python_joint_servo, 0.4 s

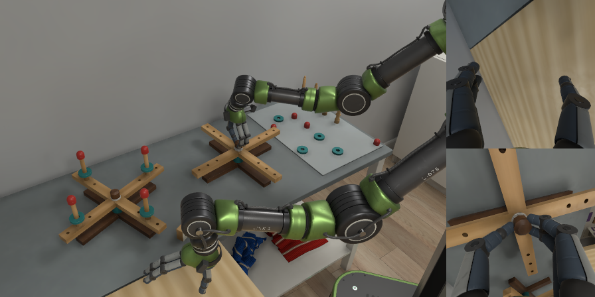R joints -6 36 58 -21 -73 -132, 691 -178 101, -15 12 -98, -75 63 19, 19, tips 0 -17 144, 12 19 146, -12 19 146. L joints 23 34 68 0 -110 0, 672 472 152, 49 20 -85, -78 -33 -53, 126, tips 0 75 145, 12 -74 147, -12 -74 147. Torso joints 674. Base. Camera 398 1017 1033, 22 -76 -62, -96 -29 1
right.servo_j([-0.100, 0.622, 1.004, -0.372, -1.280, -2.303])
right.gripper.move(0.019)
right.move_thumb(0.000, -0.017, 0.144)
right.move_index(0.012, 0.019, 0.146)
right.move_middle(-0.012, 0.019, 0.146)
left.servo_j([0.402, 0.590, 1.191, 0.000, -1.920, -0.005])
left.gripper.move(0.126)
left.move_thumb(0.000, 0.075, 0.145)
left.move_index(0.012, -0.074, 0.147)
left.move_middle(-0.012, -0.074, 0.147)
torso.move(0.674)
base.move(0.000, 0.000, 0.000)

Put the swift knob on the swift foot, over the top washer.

right.servo_j([-0.108, 0.720, 0.812, -0.490, -1.672, -1.320])
right.gripper.move(0.004)
right.move_thumb(0.000, 0.010, 0.131)
right.move_index(0.012, -0.008, 0.133)
right.move_middle(-0.012, -0.009, 0.133)
left.servo_j([0.400, 0.595, 1.183, -0.001, -1.918, -0.004])
